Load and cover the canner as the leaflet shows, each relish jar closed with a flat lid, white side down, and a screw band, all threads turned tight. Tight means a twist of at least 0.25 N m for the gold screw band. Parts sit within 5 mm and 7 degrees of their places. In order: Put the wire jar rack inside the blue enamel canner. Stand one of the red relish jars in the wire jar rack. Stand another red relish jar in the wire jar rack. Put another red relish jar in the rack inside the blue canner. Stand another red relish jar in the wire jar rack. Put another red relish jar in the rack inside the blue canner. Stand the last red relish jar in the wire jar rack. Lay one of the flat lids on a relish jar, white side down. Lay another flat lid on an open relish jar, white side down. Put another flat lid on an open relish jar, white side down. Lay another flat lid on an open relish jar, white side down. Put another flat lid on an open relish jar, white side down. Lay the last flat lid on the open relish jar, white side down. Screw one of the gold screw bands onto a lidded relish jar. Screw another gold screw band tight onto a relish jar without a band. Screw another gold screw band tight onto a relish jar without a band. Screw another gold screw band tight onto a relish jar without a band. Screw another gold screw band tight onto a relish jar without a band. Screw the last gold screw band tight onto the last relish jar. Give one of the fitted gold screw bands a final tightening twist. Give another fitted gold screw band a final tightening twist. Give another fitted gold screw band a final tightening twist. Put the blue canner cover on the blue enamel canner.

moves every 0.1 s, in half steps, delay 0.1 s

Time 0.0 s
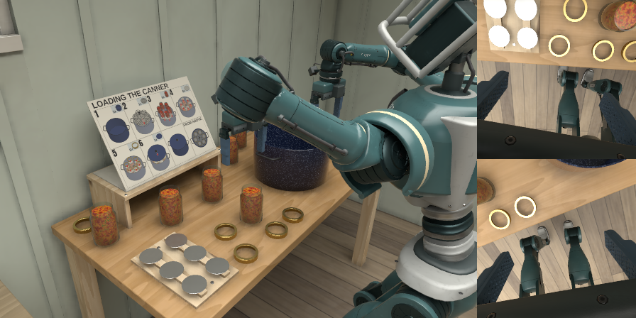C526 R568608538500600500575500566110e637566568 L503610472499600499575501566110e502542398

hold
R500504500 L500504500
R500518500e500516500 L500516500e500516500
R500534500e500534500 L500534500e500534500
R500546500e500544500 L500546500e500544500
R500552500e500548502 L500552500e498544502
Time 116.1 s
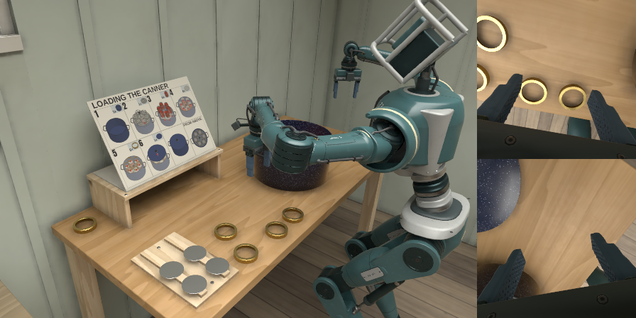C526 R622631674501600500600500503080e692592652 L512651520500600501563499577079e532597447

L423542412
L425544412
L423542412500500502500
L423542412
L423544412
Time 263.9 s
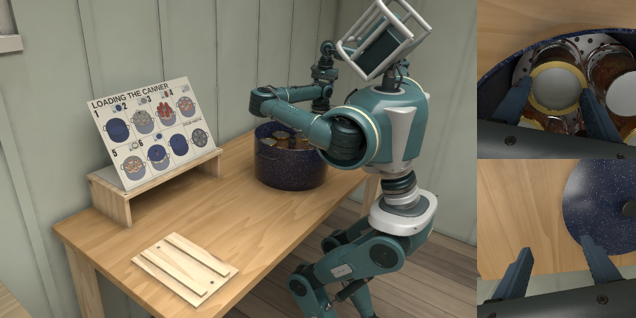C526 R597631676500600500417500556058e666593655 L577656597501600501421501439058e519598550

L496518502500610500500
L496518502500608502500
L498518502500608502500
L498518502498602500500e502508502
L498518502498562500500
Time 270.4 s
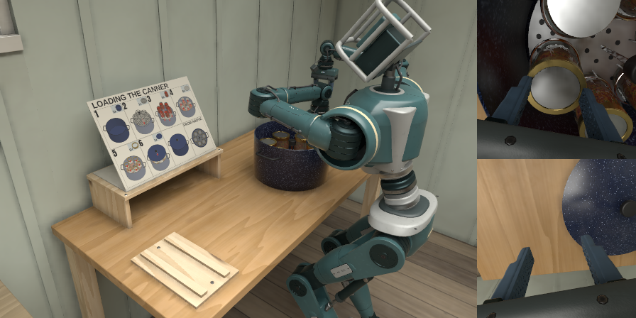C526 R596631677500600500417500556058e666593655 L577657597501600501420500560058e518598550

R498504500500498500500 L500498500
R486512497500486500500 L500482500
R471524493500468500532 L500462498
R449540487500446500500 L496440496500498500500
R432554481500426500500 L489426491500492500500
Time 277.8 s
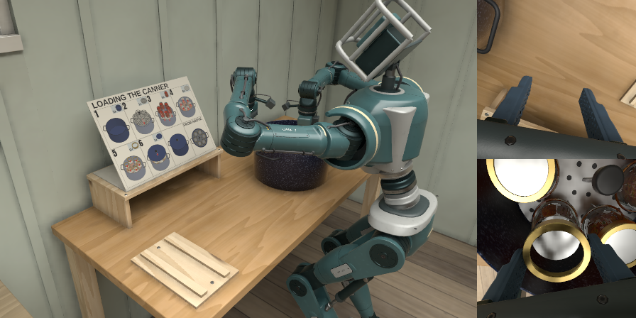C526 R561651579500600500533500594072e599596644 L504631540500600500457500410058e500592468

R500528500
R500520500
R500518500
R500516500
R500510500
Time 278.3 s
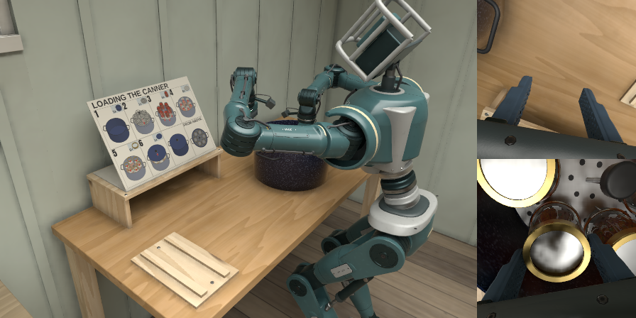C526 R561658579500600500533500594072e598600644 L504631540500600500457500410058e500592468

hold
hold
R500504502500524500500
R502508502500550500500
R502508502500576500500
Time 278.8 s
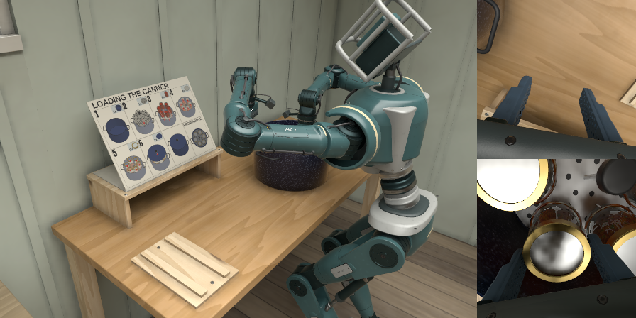C526 R561658579499600500550501587072e599600644 L504631540500600500457500410058e500592468

R502508502500598500500
R502508500500604500500
R502508500500604500500e500494500
R502508500500602500500e500494500
R502508500500604500500e500496500
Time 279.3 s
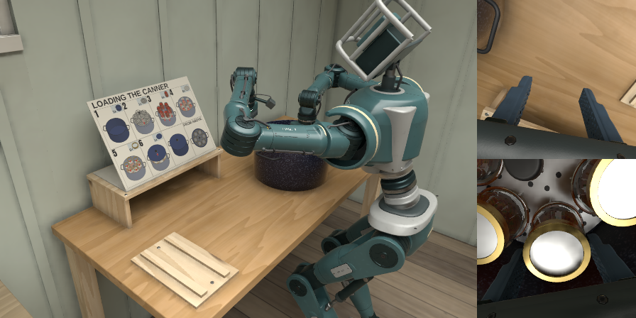C526 R562658579499600500600501510072e599599644 L504631540500600500457500410058e500591468

R500508500500602500500e498498498
R500508500500602500500e500498500
R500508500500604500500e500498500
R500508500500604500500e498498498
R500508500500602500500e498498498
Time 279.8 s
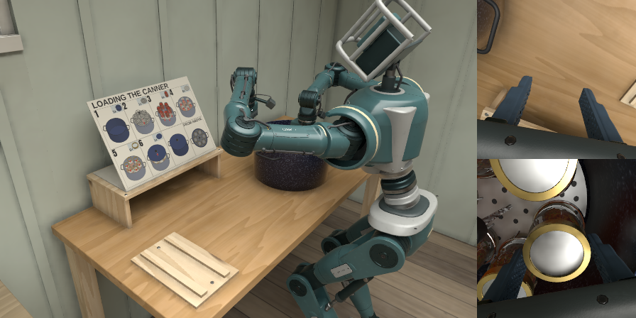C526 R562658579500600500571500430072e599597644 L504631540500600500457500410058e500592468

R500508500500602500500
R500508500500602500500
R498508500500604500500
R498508500500602500500
R498508500500602500500
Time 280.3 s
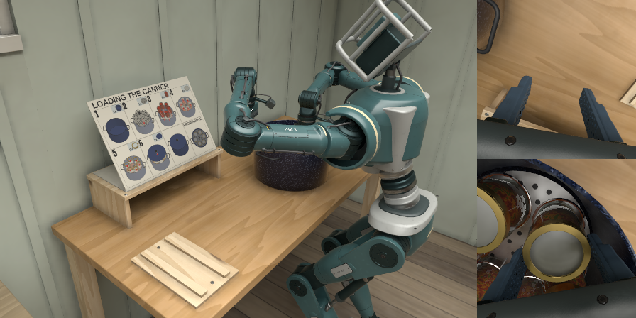C526 R562659578500600500483500401072e598596644 L504631540500600500457500410058e500592468

R498508500500604500500e498490496
R498508500500604500500e498488496
R498508502500602500500e500496500
R498508502500602500500
R498508502500602500500
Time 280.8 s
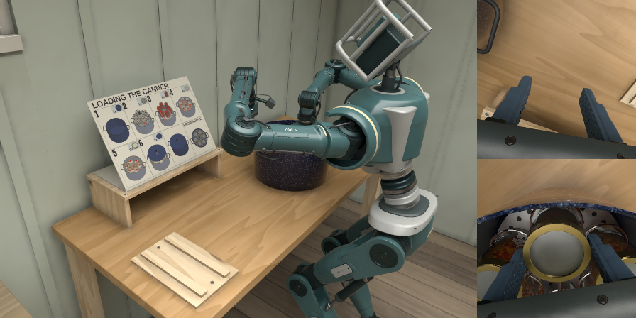C526 R562659578500600500405500468072e598594643 L504630540500600500457500410058e500592468

R498508502500596500510
R500508502500560500507
R500508502500522500500
hold
R500496500
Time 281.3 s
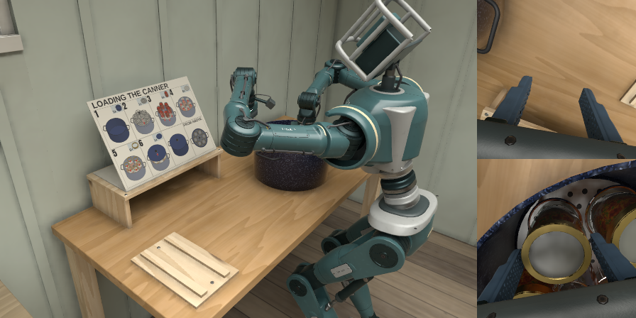C526 R562660578500600499401500513079e598594644 L504631540500600500457500410058e500592468

R500480500
R500464500500496500500
R500466500500480500500
R500476500500460500500
R500490500500430500500
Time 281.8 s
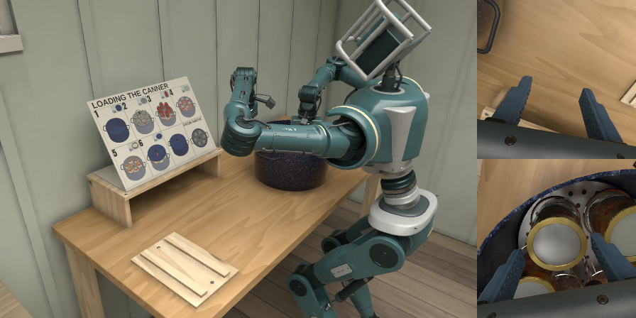C526 R562653578500600499400500497079e599591644 L504631540500600500457500410058e500592468

R500498500500404500479
R502500500500392500500
R502500500500390500500
R502502500500388500500
R500502500500388500500
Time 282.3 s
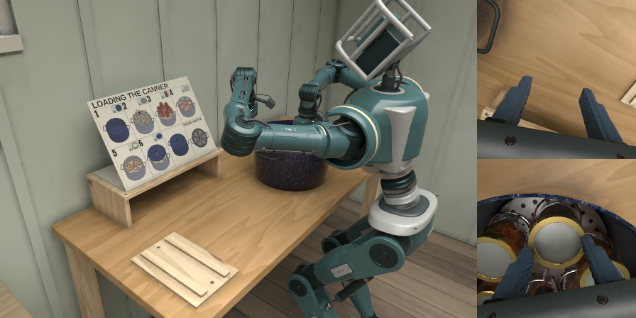C526 R562653578500600500448500415058e599595644 L504631540500600500457500410058e500592468

R500500502500390500500e500504500
R500500502500390500500
R500500502500392500500
R500500500500390500500
R500500500500390500500
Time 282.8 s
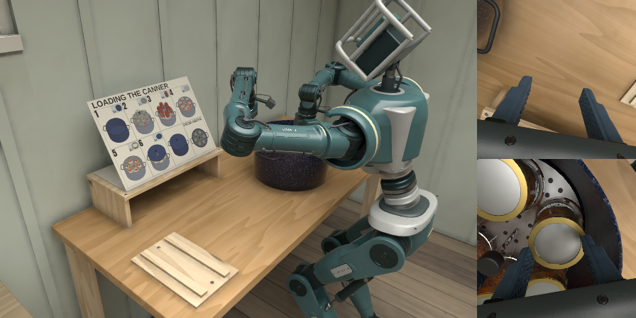C526 R562653579500600500548500412058e599597644 L504631540500600500457500410058e500592468

R498500502500390500500
R498500502500392500500
R498500500500390500500
R498500500500390500500
R498500500500390500500
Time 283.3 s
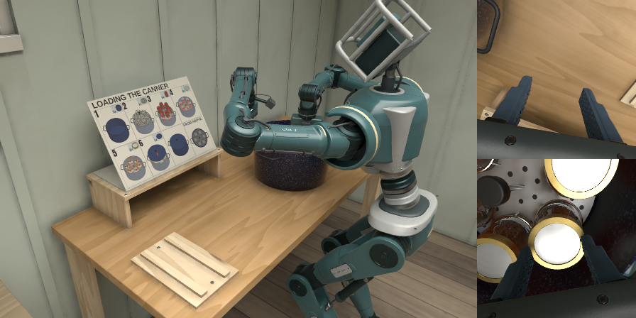C526 R561653579500600500600500498058e599600644 L504631540500600500457500410058e500592468

R498500500500390500500e500502500
R498500500500390498500
R498500500500390498500
R500502498498398500500
R500500498500436500500
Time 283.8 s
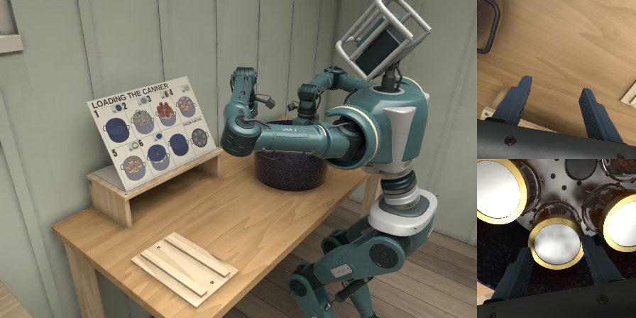C526 R561653579500600500553500585058e598602644 L504631540500600500457500410058e500592468

R500500500500478500500
R500500500500496500500
hold
R500502500
R500512500
R502524500500504500500
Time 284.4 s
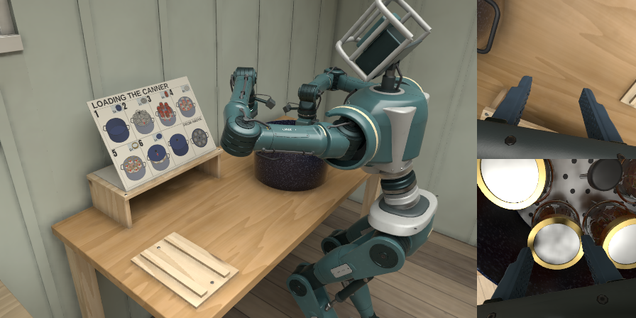C526 R561653579500600500544500590058e598602644 L504631540500600500457500410058e500592468

R504526500500516500500
R504522500500534500500
R504528500500558498500
R506534501498582498500
R508536501498598498500
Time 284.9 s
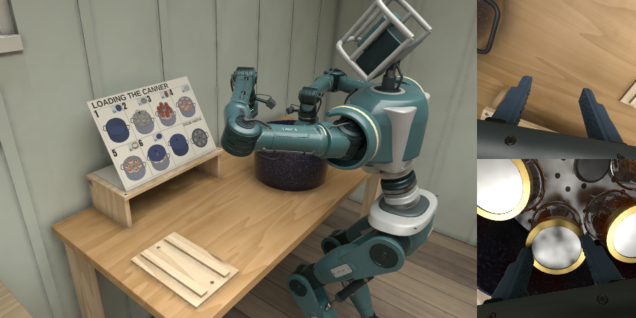C526 R561655579499600500572500570058e599604645 L504630540500600500457500410058e500592468

R508538501498604498500
R508538501498608498500e502514502
R508538501498610498500
R508538499498606498500
R508536499498604498500
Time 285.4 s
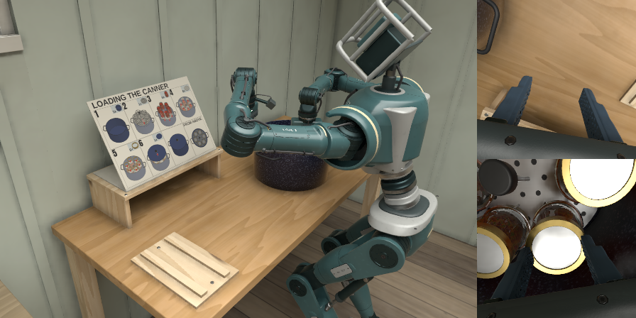C526 R562656579499600500597501477058e599603645 L504631540500600500457500410058e500592468

R508536499498602498500
R508536499500602498500
R508536499500602498500
R506536499500604498500
R506536499500602498500
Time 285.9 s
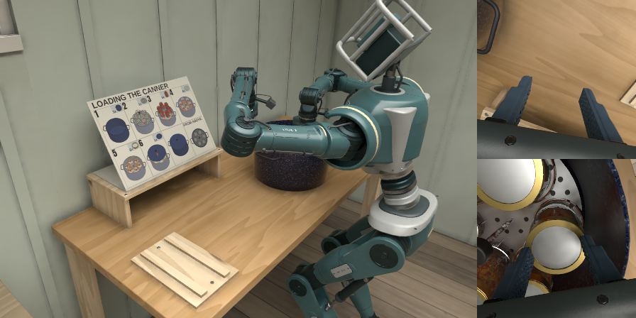C526 R562656579499600500536500407058e599604645 L504631540500600500457500410058e500592468

R506534499500602498500
R506534499498600498500
R506534499498602498500e500512500
R506534499498604496500e498510500
R504534498498604498500
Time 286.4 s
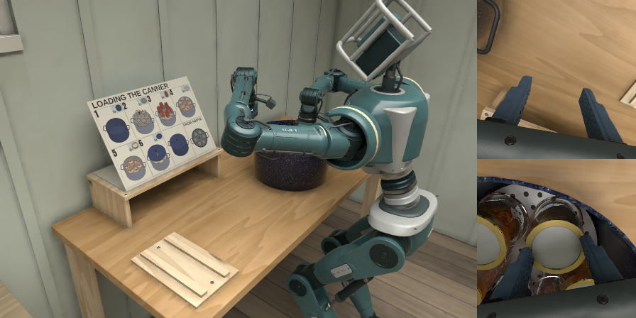C526 R562656578499600500444500417058e598603644 L504630540500600500457500410058e500592468

R504534498498602498500
R504534498498602498500
R502534500498604500500
R500534502498596500500
R500534502498560500500
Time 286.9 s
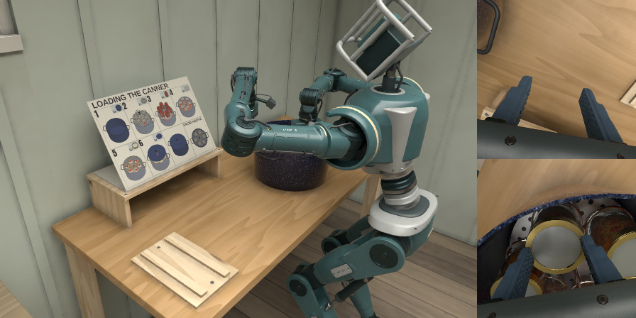C526 R562656578499600500400499490058e598604644 L504630540500600500457500410058e500592468

R500534502500524500500
hold
R498502502500498500500
hold
hold
